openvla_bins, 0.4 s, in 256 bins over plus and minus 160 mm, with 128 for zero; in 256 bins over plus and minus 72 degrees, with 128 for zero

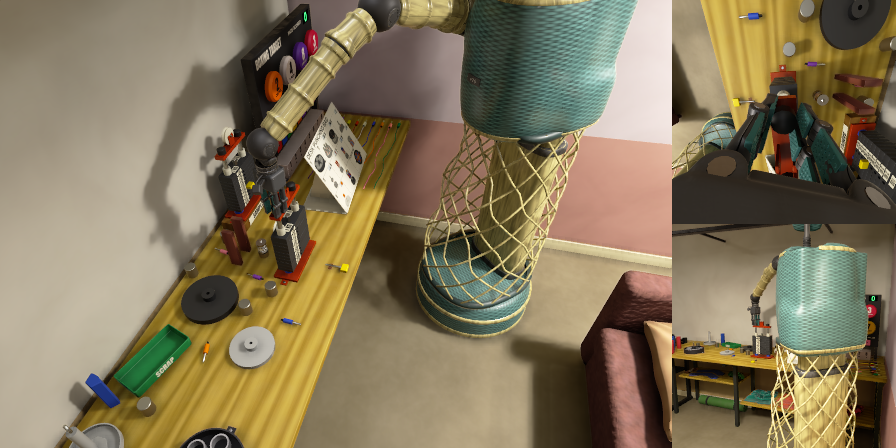R -186 -52 1357, 6 72 69, -78 -39 48, 28. Base. Camera 1194, -7 -72 -69

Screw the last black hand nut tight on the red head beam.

128 128 128 128 128 128 100 128 128 128
